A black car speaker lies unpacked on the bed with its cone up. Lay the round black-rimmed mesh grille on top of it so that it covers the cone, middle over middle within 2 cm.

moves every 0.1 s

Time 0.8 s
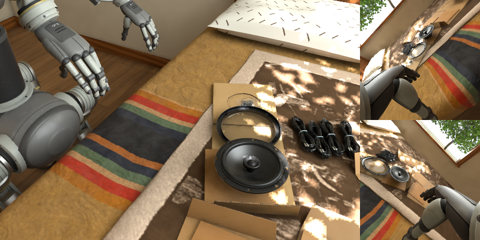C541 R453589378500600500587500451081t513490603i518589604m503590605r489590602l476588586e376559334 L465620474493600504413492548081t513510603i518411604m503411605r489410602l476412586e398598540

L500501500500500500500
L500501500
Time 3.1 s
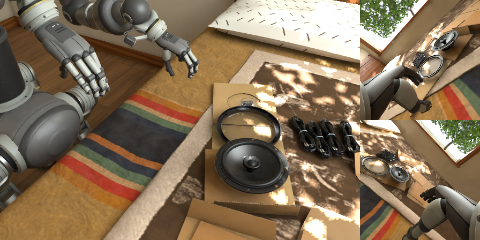C541 R453589378500600500587500451081t513490603i518589604m503590605r489590602l476588586e376559334 L499629442518598495408519533043t513486604i520432605m505430605r492466554l482467549e416610508

L538513466496495491500l500500501e532496479
L537515466497496492500e534494480
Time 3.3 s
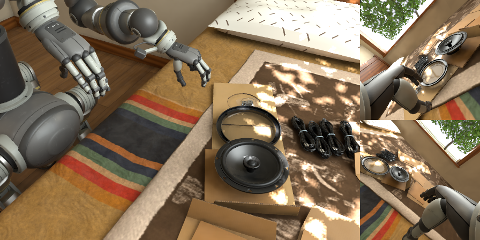C541 R453589378500600500587500451081t513490603i518589604m503590605r489590602l476588586e376559334 L508632435525597493408526529047t513490604i520431605m505430605r492466556l483467550e423609503

L536520468497496494500e534492478
L532524473498497496500e532491480
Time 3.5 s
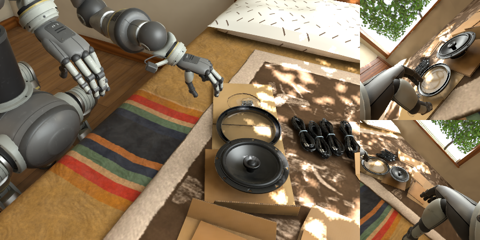C541 R453589378500600500587500451081t513490603i518589604m503590605r489590602l476588586e376559334 L516636428530595492408531526048t513490604i520430606m505430605r492466556l482467550e431607498

L526525479e527491484
L517523488e520492490
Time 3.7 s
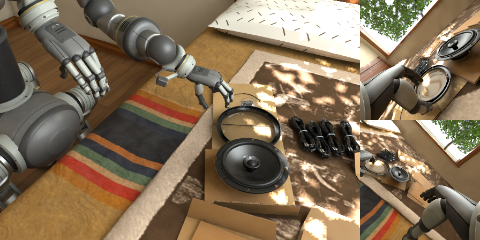C541 R453590378500600500587500451081t513490603i518589604m503590605r489590602l476588586e376559334 L522641423531595492409533525048t513491604i520430606m505430605r492466556l482467550e437605494

L509518494e513494495
L504510499e507497499
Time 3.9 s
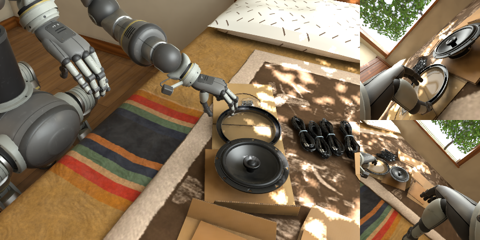C541 R453589378500600500587500451081t513490603i518589604m503590605r489590602l476588586e376559334 L524645421531595492409533525048t513491604i520430606m505430605r492466556l482467550e440604493

L501504500
hold
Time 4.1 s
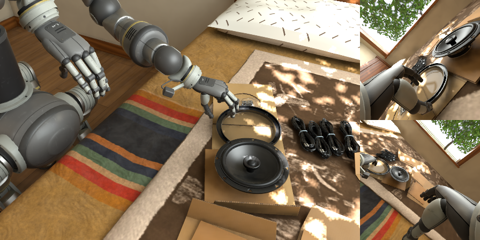C541 R453590378500600500587500451081t513490603i518589604m503590605r489590602l476588586e376559334 L525646421531595492409533525048t513491604i520430606m505430605r492466556l482467550e441604493

L500500500
hold
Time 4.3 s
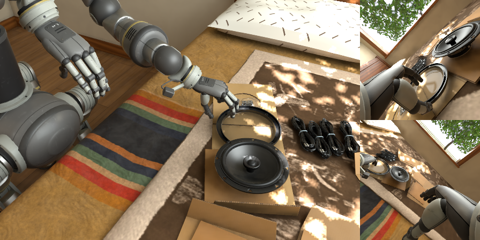C541 R453589378500600500587500451081t513490603i518589604m503590605r489590602l476588586e376559334 L525646422531595492409533525048t513491604i520430606m505430605r492466556l482467550e441604493

L500502500t500496500i500503500m500503500
L499506501t500495500i500505500m500505500
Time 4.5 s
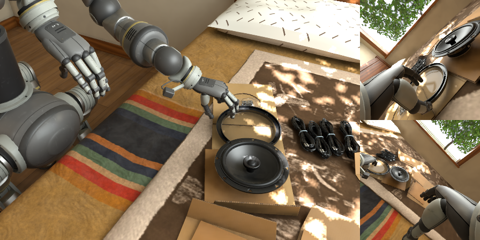C541 R453589378500600500587500451081t513490603i518589604m503590605r489590602l476588586e376559334 L525647421531595492409533525045t513489605i520432606m505432605r492466556l482467550e440604493

L499510501t500495500i500505500m500505500
L499513501t500496500i500505500m500505500
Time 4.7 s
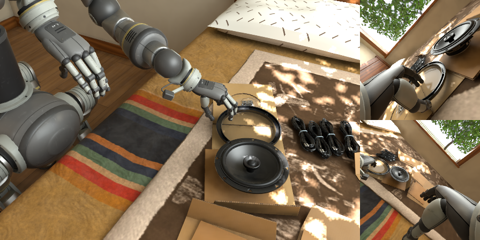C541 R453589378500600500587500451081t513490603i518589604m503590605r489590602l476588586e376559334 L524649422531595492409532525038t513486605i520435606m505435605r492466556l482467550e440604493

L500513500t500496500i500505500m500505500
L500512500t500496500i500506500m500505500
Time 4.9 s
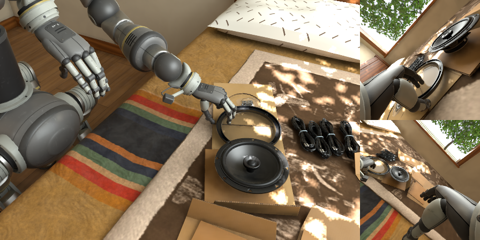C541 R453589378500600500587500451081t513490603i518589604m503590605r489590602l476588586e376559334 L524652422531595492409532525033t513484605i520439606m505438605r492466556l482467550e440604492

L501508500t500496500i500506500m500505500
L501505500t500496500i500506500m500505500
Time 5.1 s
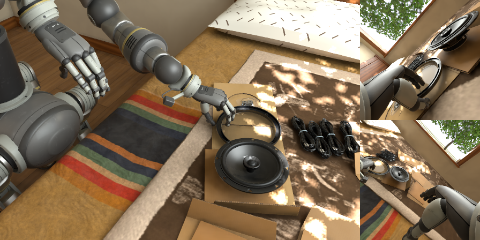C541 R453589378500600500587500451081t513490603i518589604m503590605r489590602l476588586e376559334 L525654422531595492409533525027t513481605i520442606m505441605r492466556l482467550e439604491

L502503499t500496500i500506500m500505500
Lt500496500i500506500m500505500
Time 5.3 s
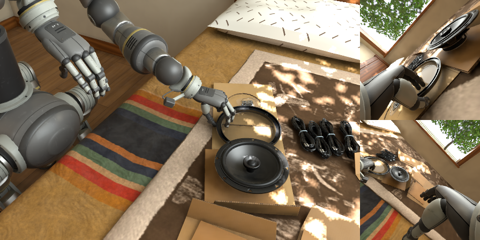C541 R453589378500600500587500451081t513490603i518589604m503590605r489590602l476588586e376559334 L525654422531595492409532525021t513479605i520446606m505445605r492466556l482467550e440604491

L501501500499500499500t500495500i500506500m500505500
L501501500t500495500i500506500m500505500
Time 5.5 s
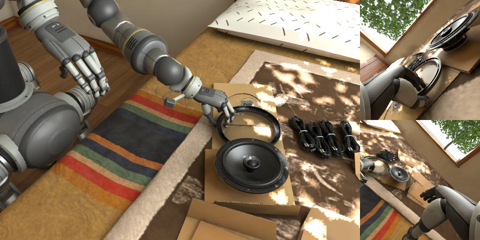C541 R453589378500600500587500451081t513490603i518589604m503590605r489590602l476588586e376559334 L525655422532594491409533524015t513476605i520450606m505448605r492466556l482467550e440604491

L500501500500500498500t500495500i500506500m500505500
L500501500500500498500t499500500i500507500m501500500
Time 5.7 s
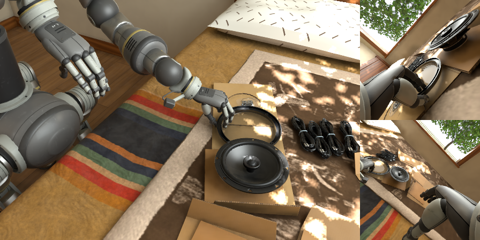C541 R453589378500600500587500451081t513490603i518589604m503590605r489590602l476588586e376559334 L525654422534594491410535524013t513476605i520452606m505449606r492466556l482467550e439604490

L499501500499500498500t500498499i500504499m500501499
L499501500499500497500t500489497i499505498m500505498r500500499l500500499
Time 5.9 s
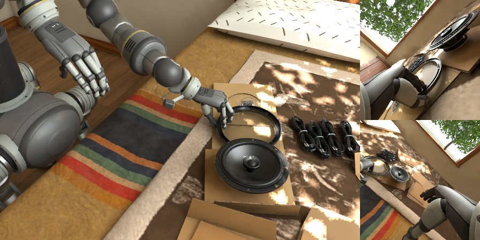C541 R453589378500600500587500451081t513490603i518589604m503590605r489590602l476588586e376559334 L525654422535593490410537524012t513476605i520455606m505450605r492466556l482467550e439604490

L499501500499500494500i499503497m499504498r500500497l500500498e496501502
L499501501498500491500t501489497i499502498e498501504
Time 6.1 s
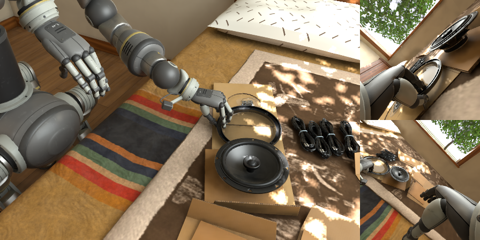C541 R453589378500600500587500451081t513490603i518589604m503590605r489590602l476588586e376559334 L525654422540591489412542524009t512474604i520454606m505452604r492466554l482467549e438605491

L499501501497500489500t501489497i499504497l500500498e498501505
L499500500496500488500i499506497m500503499r500500498l500500498e499501505
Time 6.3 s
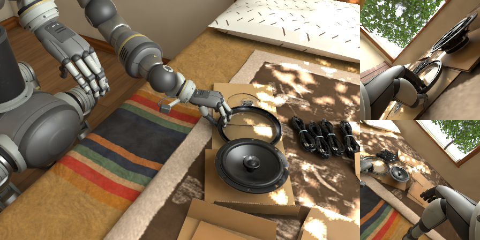C541 R453590378500600500587500451081t513490603i518589604m503590605r489590602l476588586e376559334 L525655422548587487416549523007t513472604i520453606m505451604r492466553l482467548e437605492

L499498500496500487500t502490497i498507497m500504499
L499496501496500486500t502489497i498508497r500500498l500500498
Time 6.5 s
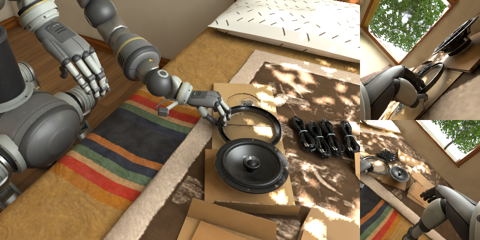C541 R453590378500600500587500451081t513490603i518589604m503590605r489590602l476588586e376559334 L525654422556581485421558521006t513472604i520454605m505453604r492466552l482467547e437605492

L498492500497500487500t502488496m500504499l500499498
L499486501497500490500t502487496i498508497m500505498r500499498
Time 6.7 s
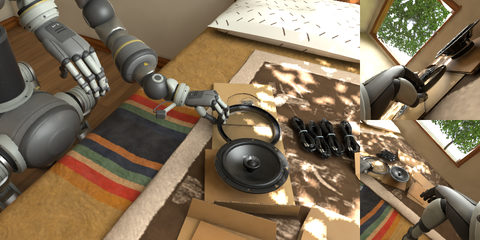C541 R453589378500600500587500451081t513490603i518589604m503590605r489590602l476588586e376559334 L525652422563576483427565520003t513470604i520455605m505454604r492466551l482466545e435606492

L500478503498500493500t501486495i498508497
L501471506499500495500t501486495i498509497m500505498l500500499
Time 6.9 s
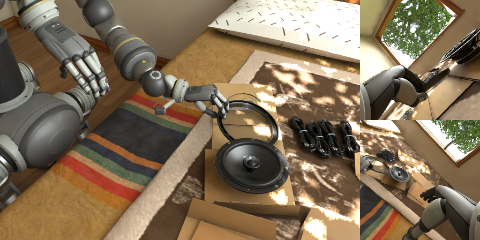C541 R453589378500600500587500451081t513490603i518589604m503590605r489590602l476588586e376559334 L525646422567572482430569519002t513469603i519456605m505454603r492465550l482466545e435606494

L501467506499500496500t502485495r499499499
L501467506t502484494i498510496m499507497r499499498
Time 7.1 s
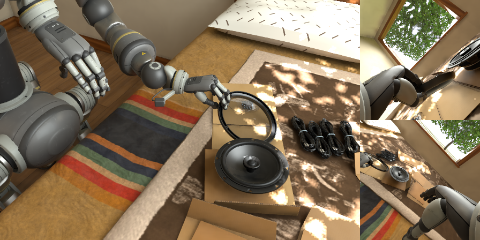C541 R453589378500600500587500451081t513490603i518589604m503590605r489590602l476588586e376559334 L525639424568571481432571518001t512469603i519456605m505454604r492465549l482466544e434606498

L501471505t503483493i498512495m499508496l500499499
L500478503t503482493i498513495m499509496
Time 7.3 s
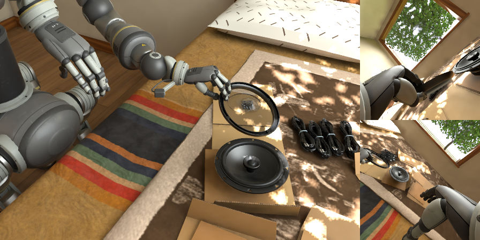C541 R453589378500600500587500451081t513490603i518589604m503590605r489590602l476588586e376559334 L525633425568571481432571518001t512469603i520456605m505455604r491464548l482465544e433606500

L500487501
L500494501
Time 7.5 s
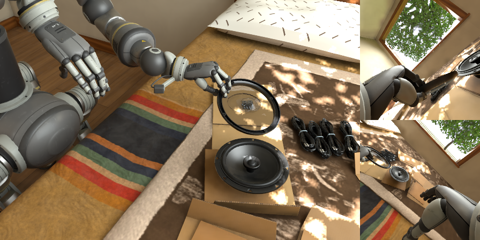C541 R453589378500600500587500451081t513490603i518589604m503590605r489590602l476588586e376559334 L525631425568571482432571518000t511469604i522459605m504455604r491464548l481465544e433606501

Lt504481492i495509496r500499499l500500499
hold
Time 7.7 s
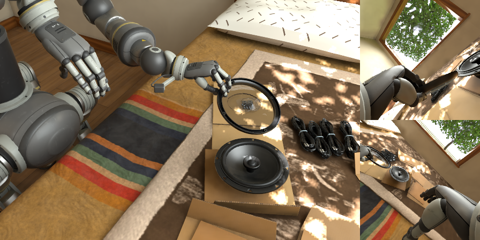C541 R453589378500600500587500451081t513490603i518589604m503590605r489590602l476588586e376559334 L525631425568571482432571518000t511469604i521458605m504455604r491464547l481465543e433606501

hold
L500497492499503499500t507474487i496513493m500511493
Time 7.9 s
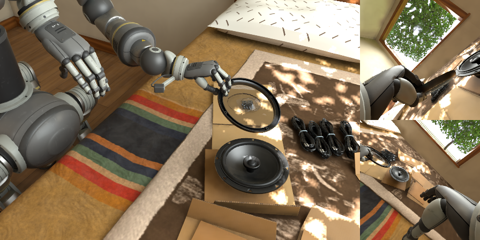C541 R453589378500600500587500451081t513490603i518589604m503590605r489590602l476588586e376559334 L525631425568571481432571518000t511469604i519458605m504455604r491463547l481465543e433606501

L500493483499506497500t507473487i497514493m500512493
L500490473498509495500t507472486i496516492m500513493
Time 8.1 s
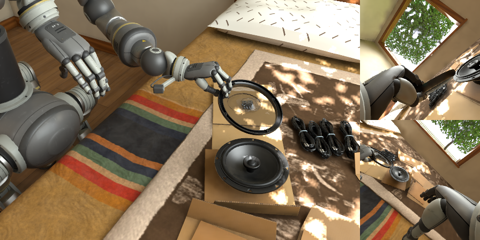C541 R453589378500600500587500451081t513490603i518589604m503590605r489590602l476588586e376559334 L525629420569569477435573521000t512469604i519458605m504456604r491463547l481465543e434606500

L500491467497513493500t506471485
L500493464496515492500
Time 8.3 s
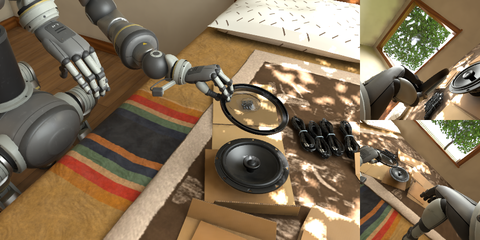C541 R453589378500600500587500451081t513490603i518589604m503590605r489590602l476588586e376559334 L526627412570564468442577526000t512469604i519457605m503457603r491463547l481465543e436605498

L500496464496515492500
L500498460497513493500
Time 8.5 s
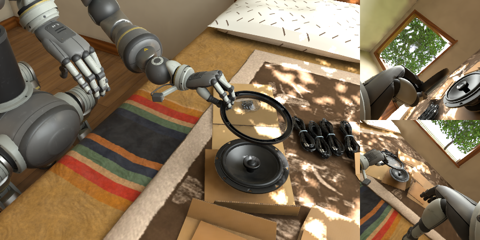C541 R453589378500600500587500451081t513490603i518589604m503590605r489590602l476588586e376559334 L526626404570559459449581530000t512469604i519457605m503457604r491463547l481465543e439604494

L500502458498509495500
L500509461498505498500
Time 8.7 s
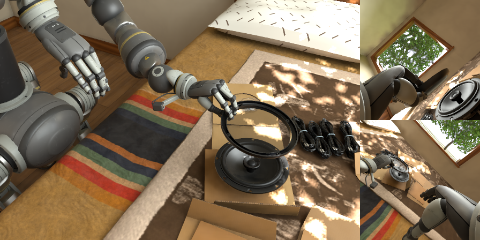C541 R453589378500600500587500451081t513490603i518589604m503590605r489590602l476588586e376559334 L526627394569556454453583532000t512469604i519457605m503457604r491463547l481465543e444602488

L499517469
L500521481
